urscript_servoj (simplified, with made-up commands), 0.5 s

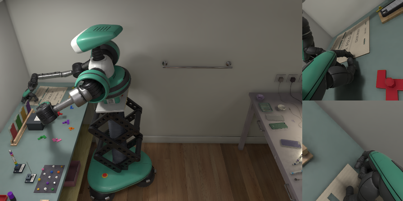R joints 54 9 -30 47 29 -61 3, 655 -147 2, -18 0 -98, 96 22 -17, 28, tips 16 17 107, 16 77 107, 6 43 74, -10 40 66, -22 39 60. L joints 74 27 -106 83 94 -11 -25, 487 -60 -8, 9 -25 -96, -36 90 -26, 0, tips 33 -78 94, 29 -110 121, 5 -40 64, -10 -37 59, -22 -37 54. Torso joints 254. Base. Camera -362 1464 1322, 4 -79 -61, -100 -5 0
right: servoj([0.9403, 0.1645, -0.5260, 0.8241, 0.5050, -1.0713, 0.0438])
right: rq_move(180)
right: set_thumb([0.016, 0.017, 0.107])
right: set_index([0.016, 0.077, 0.107])
right: set_middle([0.006, 0.043, 0.074])
right: set_ring([-0.010, 0.040, 0.066])
right: set_little([-0.022, 0.039, 0.060])
left: servoj([1.2963, 0.4752, -1.8554, 1.4467, 1.6456, -0.1921, -0.4423])
left: rq_move(255)
left: set_thumb([0.033, -0.078, 0.094])
left: set_index([0.029, -0.110, 0.121])
left: set_middle([0.005, -0.040, 0.064])
left: set_ring([-0.010, -0.037, 0.059])
left: set_little([-0.022, -0.037, 0.054])
set_torso([0.254])
set_base([0.000, 0.000, 0.0000])

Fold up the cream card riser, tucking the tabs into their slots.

right: servoj([0.9472, 0.1608, -0.5245, 0.8043, 0.5082, -1.0627, 0.0352])
right: rq_move(179)
right: set_thumb([0.016, 0.016, 0.107])
right: set_little([-0.021, 0.040, 0.060])
left: servoj([1.3064, 0.4489, -1.8818, 1.4125, 1.6254, -0.2134, -0.4058])
left: set_thumb([0.033, -0.078, 0.095])
left: set_index([0.026, -0.095, 0.125])
left: set_ring([-0.010, -0.037, 0.058])
left: set_little([-0.022, -0.037, 0.055])
set_base([0.000, 0.000, -0.0001])
